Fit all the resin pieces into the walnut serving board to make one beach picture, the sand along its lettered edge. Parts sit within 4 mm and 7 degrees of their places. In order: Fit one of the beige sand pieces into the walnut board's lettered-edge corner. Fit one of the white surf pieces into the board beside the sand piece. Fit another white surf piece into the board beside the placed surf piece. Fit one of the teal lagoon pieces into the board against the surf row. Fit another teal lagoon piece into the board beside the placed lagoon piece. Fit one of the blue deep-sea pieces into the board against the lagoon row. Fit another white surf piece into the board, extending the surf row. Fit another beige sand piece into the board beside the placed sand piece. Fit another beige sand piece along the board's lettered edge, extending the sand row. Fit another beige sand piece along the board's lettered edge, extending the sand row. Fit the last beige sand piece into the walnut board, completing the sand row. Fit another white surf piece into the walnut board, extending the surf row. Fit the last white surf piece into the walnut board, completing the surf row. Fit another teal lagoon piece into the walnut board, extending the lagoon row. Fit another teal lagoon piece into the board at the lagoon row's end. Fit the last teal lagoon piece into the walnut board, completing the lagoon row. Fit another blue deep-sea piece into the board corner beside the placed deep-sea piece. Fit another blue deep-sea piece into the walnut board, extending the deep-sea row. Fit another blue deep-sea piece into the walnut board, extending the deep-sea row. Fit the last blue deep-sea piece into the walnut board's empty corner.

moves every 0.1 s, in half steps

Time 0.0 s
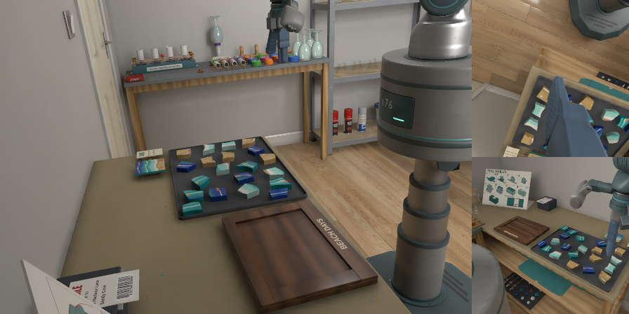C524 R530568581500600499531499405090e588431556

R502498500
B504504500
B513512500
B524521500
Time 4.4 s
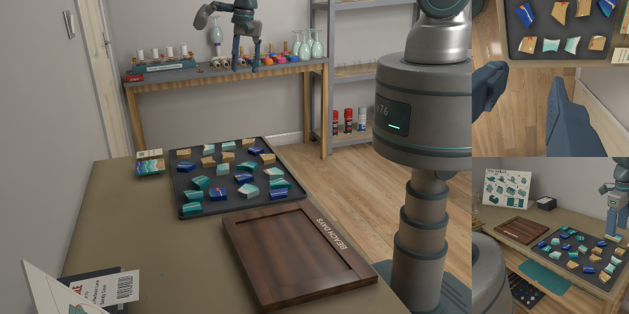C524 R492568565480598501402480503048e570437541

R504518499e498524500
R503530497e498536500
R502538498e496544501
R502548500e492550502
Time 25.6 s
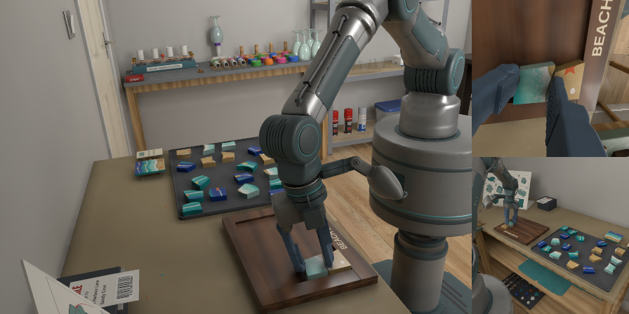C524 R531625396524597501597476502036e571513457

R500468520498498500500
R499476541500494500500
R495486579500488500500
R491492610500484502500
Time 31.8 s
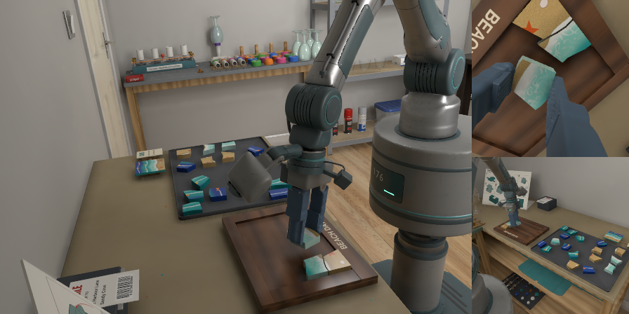C524 R519620405485598487426480436041e579496468

R499504488498526502500
hold
hold
hold
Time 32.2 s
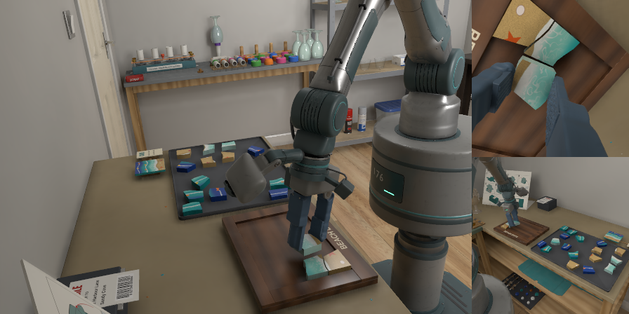C524 R519621404483598489419479445041e580497467

hold
hold
hold
R501496504
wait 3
R500498502500502500500
R501502504
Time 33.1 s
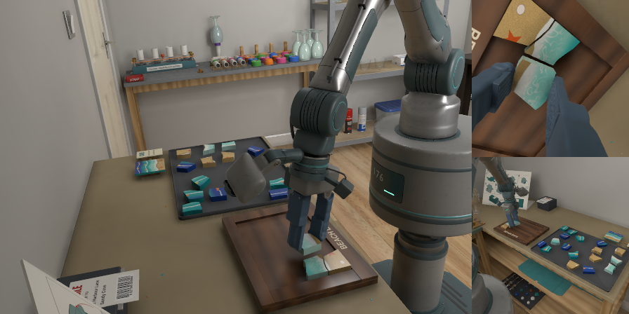C524 R519621404483598489419480445041e580497467

R503506505500502498500
R503508505
R503508503
R502508500
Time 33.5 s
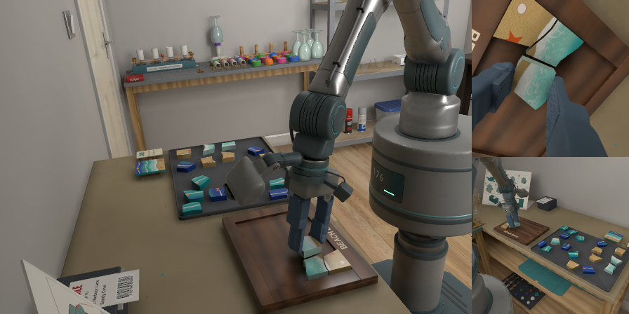C524 R519623404484598489418480446041e579498466

R502508498
R502508498
R502506500
R500506502
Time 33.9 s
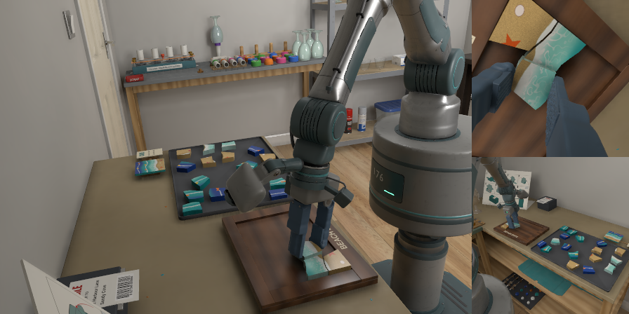C524 R519625404484598489418480446041e578499465

R501506504
R500504502498502500510
R502500502500502500504
R502496502500500500500
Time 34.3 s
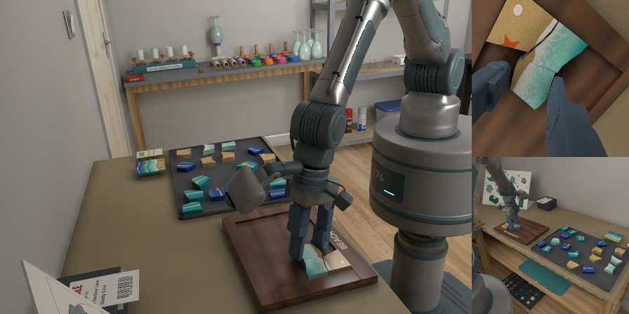C524 R519627404483598489418480447050e578500465

R500496502
hold
hold
hold
hold
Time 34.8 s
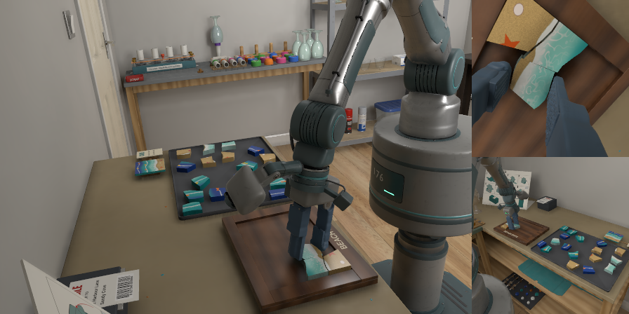C524 R519626404484598489418480447045e578500465

R502482502
R503466503500498500507
R502464510500486500500
R504476518500468500500
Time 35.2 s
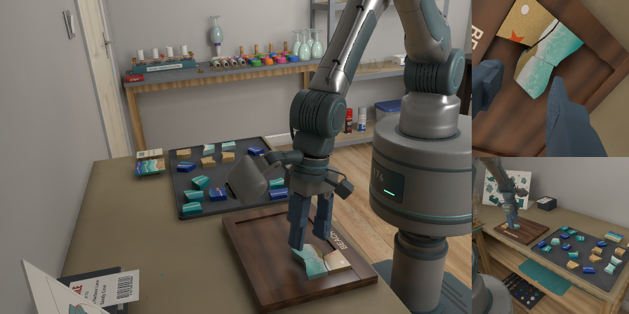C524 R519621405484598488422480441052e579497467

R509488533500442500500
R512494546500420500500
R517496558502408498500
R520496563502406498500
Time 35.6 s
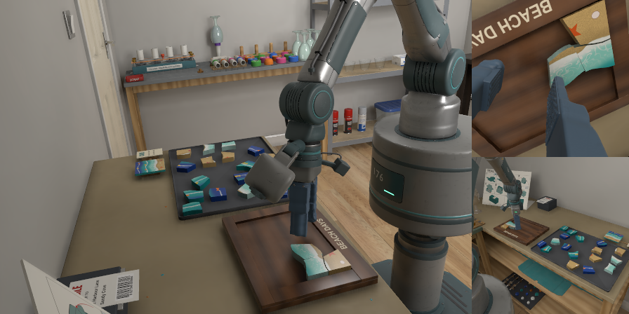C524 R521620414493598481467480408052e578493474

R523498571500404498500
R524498581500400498500
R524498593502396500500
R523498606502392500500
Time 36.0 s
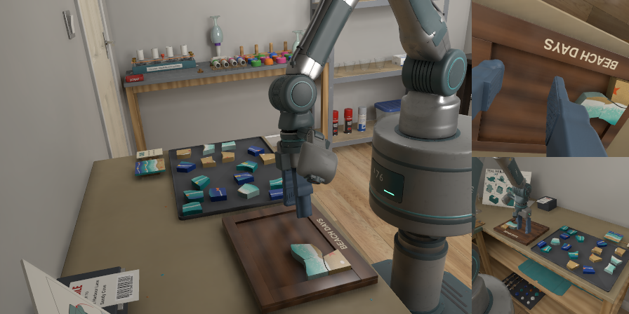C524 R526620432507598482538480410052e577489482

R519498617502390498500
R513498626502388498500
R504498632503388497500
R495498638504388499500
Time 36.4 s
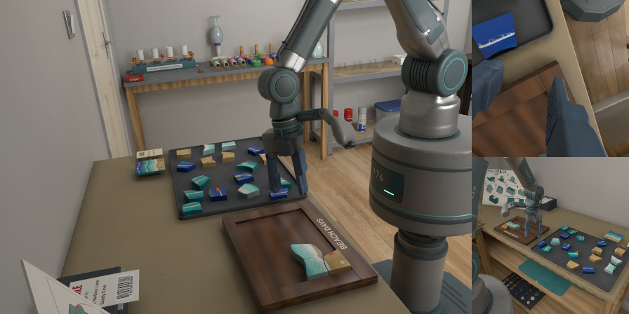C524 R528620458518598492592480465052e574487492

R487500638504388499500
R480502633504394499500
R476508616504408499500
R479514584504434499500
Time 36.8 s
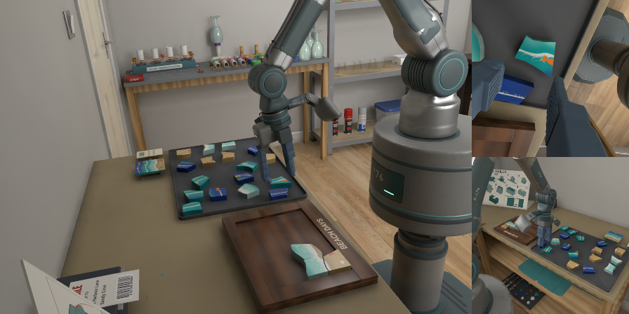C524 R523622483519598505592481534052e571486500

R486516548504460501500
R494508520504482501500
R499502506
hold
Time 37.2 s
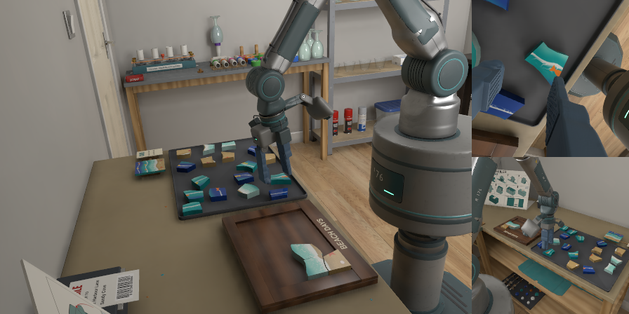C524 R522624488518598509587480545052e570487501

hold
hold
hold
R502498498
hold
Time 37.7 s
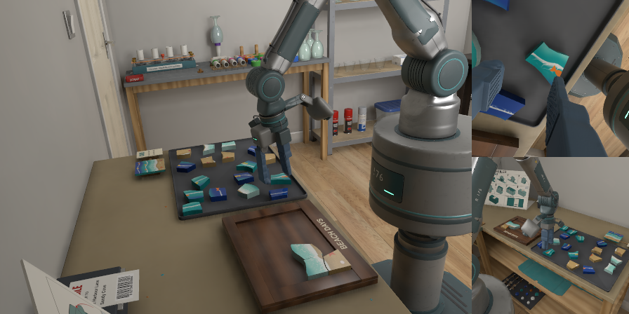C524 R522624487518598509587480545052e569487501

hold
hold
R506496527498512500500
R511496551498524500500
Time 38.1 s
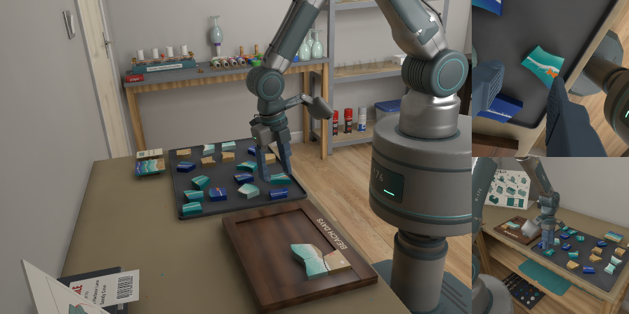C524 R522624491518598507590481539052e570487502

R511496543500520500500
hold
hold
hold
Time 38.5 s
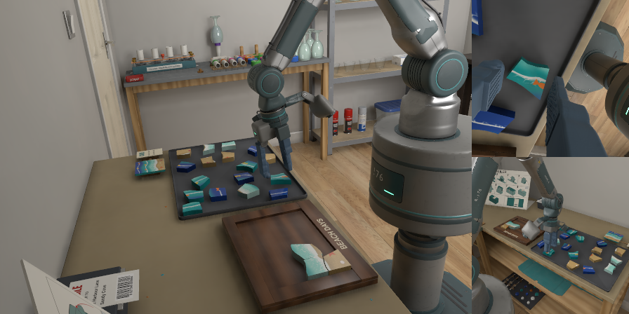C524 R523624494519598507592480534052e570486505

R500510500498498500500
R500522500
R502524500498500500500
R502516500
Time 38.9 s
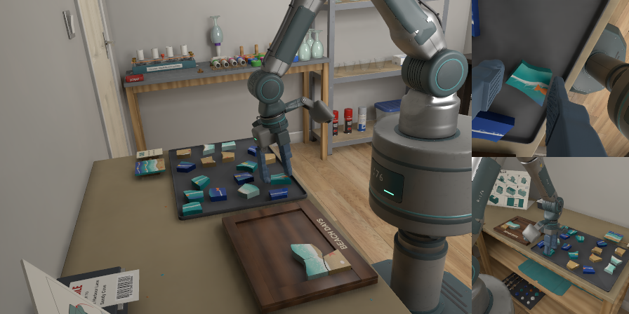C524 R523628494519598506592481535052e568488505

R502506500
R502502500500500500491
hold
hold
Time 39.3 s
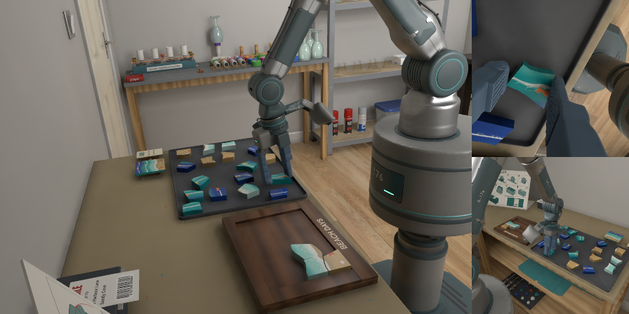C524 R523629494519598505592481534047e567489505

hold
R500494500
R500476500500500502495
R502458498
R504454483500508500500
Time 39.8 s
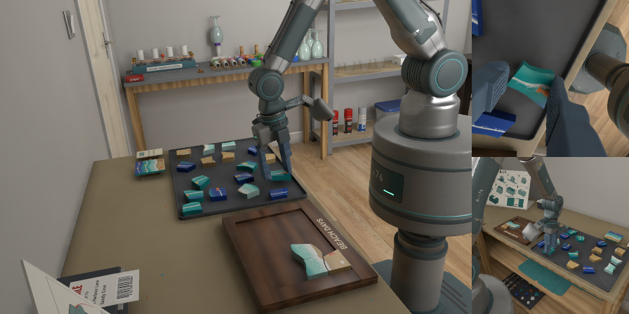C524 R523625494518598506592481535047e570486505

R504462460500518500500
R502476422500530500500
R503488389500542500500
R500496369500552500500
